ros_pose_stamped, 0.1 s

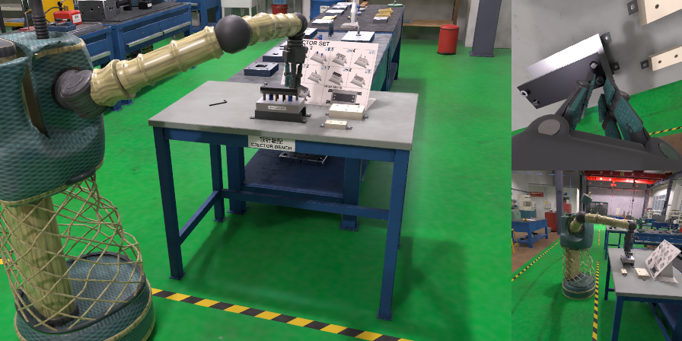R 858 -417 161, -6 1 -100, -19 -98 0, 18. Base. Camera -621 -1765 706, 62 66 -42, 72 -69 -3
pose: {position: {x: 0.8585, y: -0.4168, z: 0.1614}, orientation: {x: -0.995, y: 0.093, z: 0.033, w: 0.004}}
gripper: {position: 0.0180}
base: {forward: 0.0000, left: 0.0000, turn_left: 0.000}

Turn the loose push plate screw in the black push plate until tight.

pose: {position: {x: 0.8642, y: -0.4167, z: 0.1648}, orientation: {x: -0.984, y: 0.179, z: 0.022, w: 0.002}}
base: {forward: 0.0001, left: 0.0000, turn_left: 0.000}
